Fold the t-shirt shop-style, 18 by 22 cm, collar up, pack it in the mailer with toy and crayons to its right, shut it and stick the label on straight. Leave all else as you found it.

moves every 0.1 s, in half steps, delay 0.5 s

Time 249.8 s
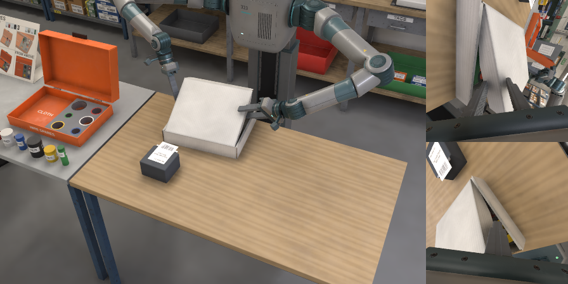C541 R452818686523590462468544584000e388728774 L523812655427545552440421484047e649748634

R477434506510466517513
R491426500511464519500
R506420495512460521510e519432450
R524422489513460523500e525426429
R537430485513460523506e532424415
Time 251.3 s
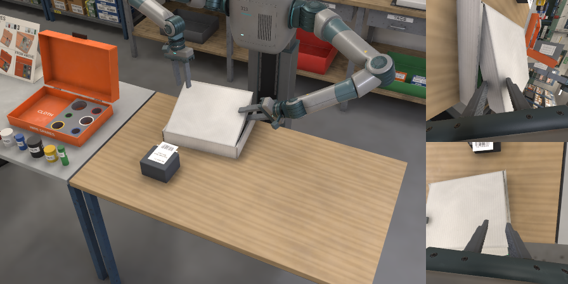C541 R462796683507599486418514556044e399705749 L523815656426547549442420489047e650749635

R618516561495496502500e596470417
R616524572492498502503e605476417
R600530569492500502500e599486422
R577532557494500501500e586500432
R547530536496500500500
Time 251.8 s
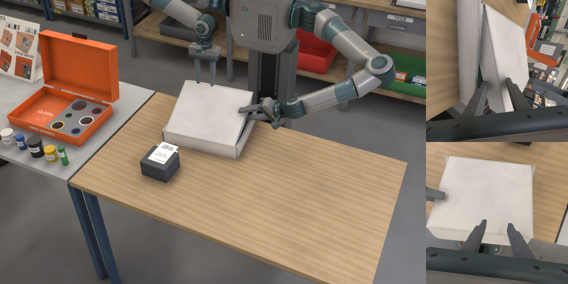C541 R486794684497600493407500537053e418695725 L524815656426547549442419489047e650749635

R523528516
R504528500
R493526490
R493518490
hold
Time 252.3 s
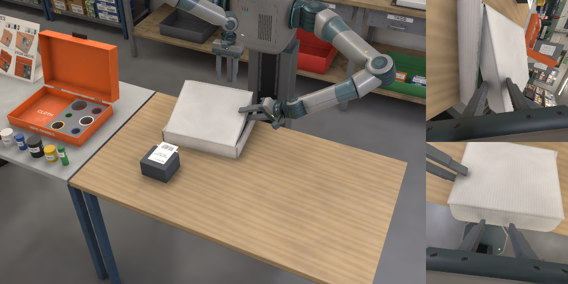C541 R508799696494599488406499535060e438689708 L524815656426547549442419489047e650749635

R497502499
hold
hold
hold
hold
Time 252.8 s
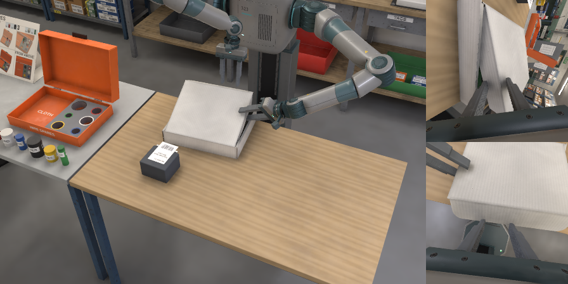C541 R510805697495599487406500535060e442694703 L524815656426547549442419489047e650749635

R497500503
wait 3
R499504503
R499508503
R499514503
R499514503
R498512501
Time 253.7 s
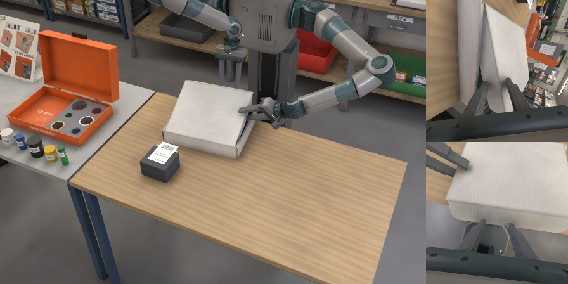C541 R510805696495599487406500535060e441694703 L524815656426547549442419489047e650749635

R497510499
R497510499
R497508499
R497508497
R497508497
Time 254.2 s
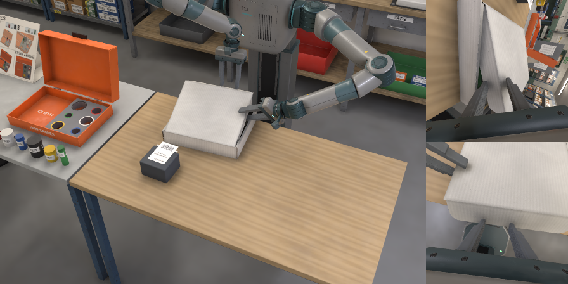C541 R510807696495599487406500535060e441696702 L524815656426547549442420489046e650749635

hold
L501498502
L512494497498502501500
L524488489496504500500
L528482485493506499500
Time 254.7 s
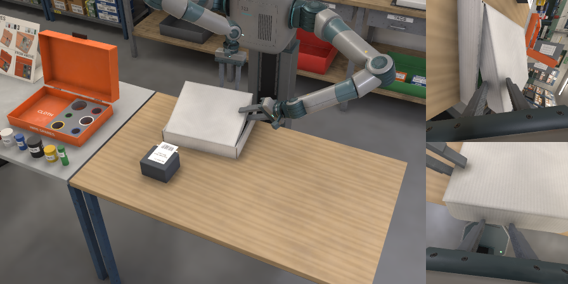C541 R509809696495599487406500535060e441698701 L524815656426547549442420489046e650749635

L524480485493506499500
L516486491493506499500
hold
hold
hold
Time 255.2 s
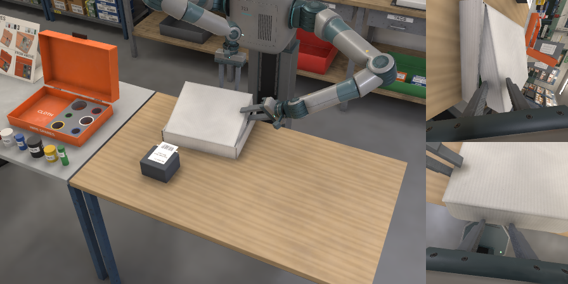C541 R509810695495599487406500535060e441699701 L525815655427547549442419491046e652749636

hold
L492490482493506499490
L484480459485512496479
L469472426479518497500
L456472404474520496490
L450476391474520496500
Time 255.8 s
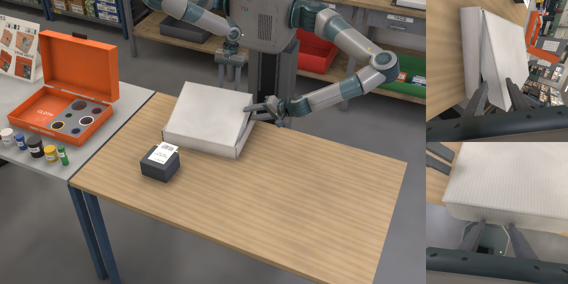C541 R509810695495599487406500535060e441699701 L529812653429550549441419496046e654746636

L448480390474520496496e401474462
L447492403476516496500
L442502417479514497500
L434516431480514496500
L424524440481514498496
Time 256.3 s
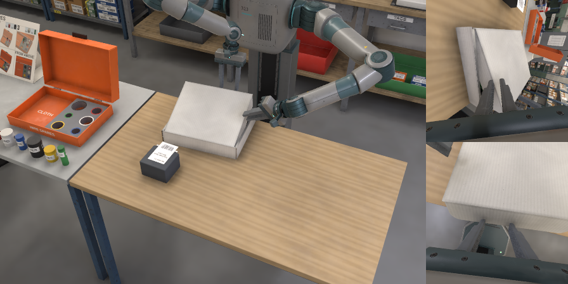C541 R509810695495599487406500535060e441699701 L525809643433555550440420508015e646743633

L417534452481512498500
L415540462481512498495
L421542477481512498500
L428540487481512498500
L440540499486508498500
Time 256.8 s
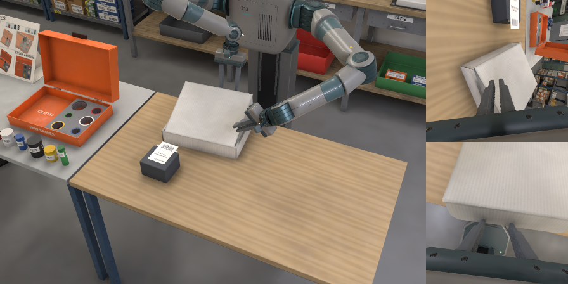C541 R509810695495599487406500535060e441699701 L515808625440564549440424526011e627740626

L449540508
L455540512495502498500
L458540515496502500500
L460542514
L462544517
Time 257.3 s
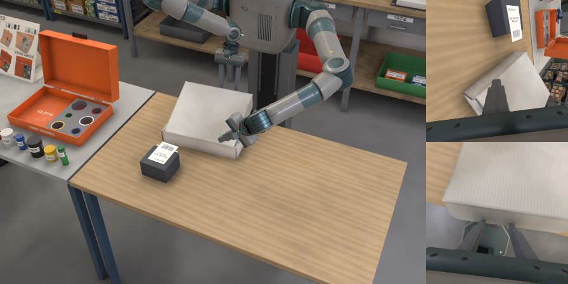C541 R509810695495599487406500535060e441699701 L499815616446571546442429541000e606743623

L464544517497500499500
L466542518
L475530513497500499500
hold
L495504504498500501500
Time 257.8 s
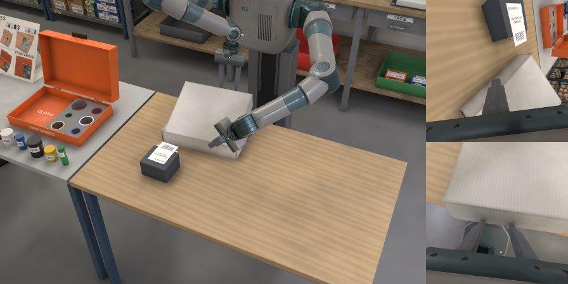C541 R509810695495599487406500535060e441699701 L488824617449574544443432547000e596748623

hold
hold
L501498502
hold
hold
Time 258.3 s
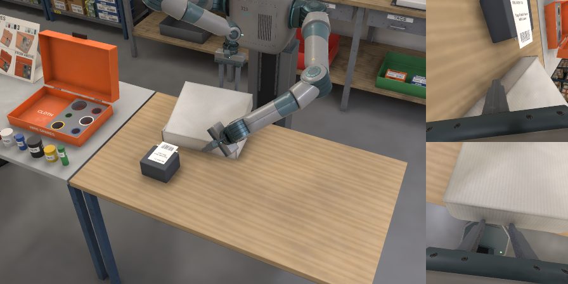C541 R509810695495599487406500535060e441699701 L482832620449574544443433548000e589752624

hold
L501498502
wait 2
R499500498 L501498502
R498500495
R497500493
R496498491e496496506
R496498491
R495498489
R496500491
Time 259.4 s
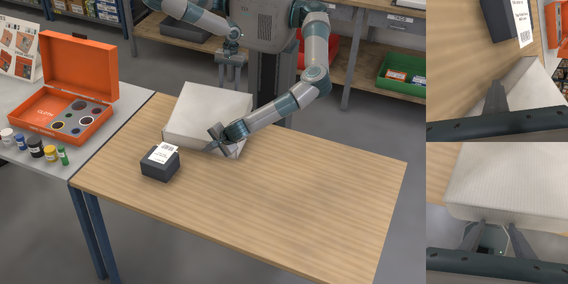C541 R509810695495599487406500535060e441699701 L482832620449574543443433548000e589752624

R496500491
R496504491
R496506491
R497510493
R497510493
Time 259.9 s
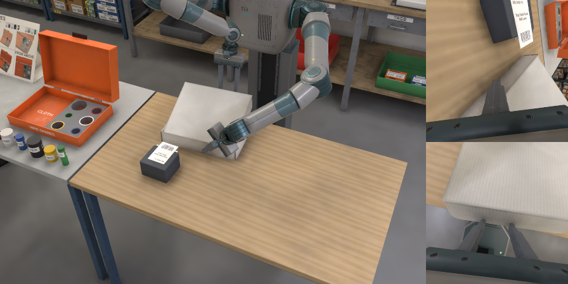C541 R508810693495599487406500535060e440698701 L482832620449574543443433548000e589753624

R497512493
R497512493
R497514493
R498514490
R498512490
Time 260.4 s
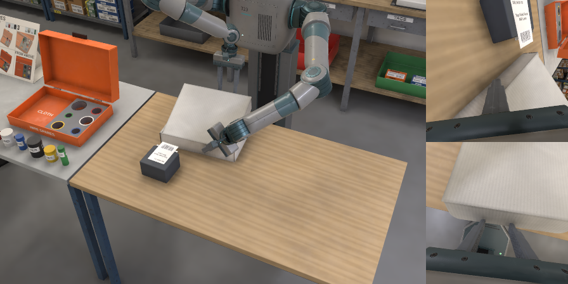C541 R507811691495599487407500535060e439699702 L482832620449574543443433548000e589753624

R498512490
R496512491
R496512491
hold
hold
